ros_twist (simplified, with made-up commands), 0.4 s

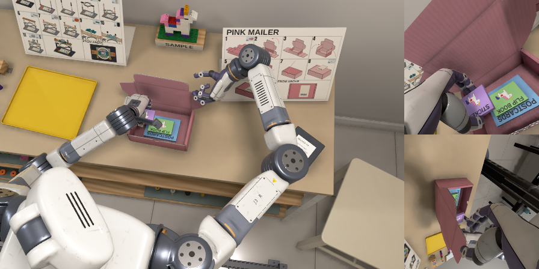R 604 -111 261, 15 92 -37, -76 -14 -64, 40, tips 15 19 124, 23 74 125, 6 74 125, -10 40 66, -22 39 59. L 522 63 112, 1 1 -100, -100 -3 -1, 49, tips 14 -11 124, 24 -76 126, 7 -76 125, -10 -42 56, -22 -42 51. Base. Camera 48 -254 1330, 34 8 -94, 23 -97 0

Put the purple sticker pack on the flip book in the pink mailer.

right_twist: {linear: {x: 0.000, y: 0.000, z: 0.000}, angular: {x: 0.00, y: 0.00, z: 0.00}}
right_gripper: {position: 0.040}
right_thumb: {thumb_x: 0.000, thumb_y: 0.000, thumb_z: 0.000}
right_index: {index_x: 0.000, index_y: 0.000, index_z: 0.000}
right_middle: {middle_x: 0.000, middle_y: 0.000, middle_z: 0.000}
right_ring: {ring_x: 0.000, ring_y: 0.000, ring_z: 0.000}
right_little: {little_x: 0.000, little_y: 0.000, little_z: 0.000}
left_twist: {linear: {x: 0.013, y: -0.119, z: -0.006}, angular: {x: 0.00, y: 0.00, z: 0.00}}
left_gripper: {position: 0.035}
left_thumb: {thumb_x: 0.000, thumb_y: 0.000, thumb_z: 0.000}
left_index: {index_x: 0.000, index_y: 0.000, index_z: 0.000}
left_middle: {middle_x: 0.000, middle_y: 0.000, middle_z: 0.000}
left_ring: {ring_x: 0.000, ring_y: 0.000, ring_z: 0.000}
left_little: {little_x: 0.000, little_y: 0.000, little_z: 0.000}
cmd_vel: {linear: {x: 0.000, y: 0.000}, angular: {z: 0.000}}
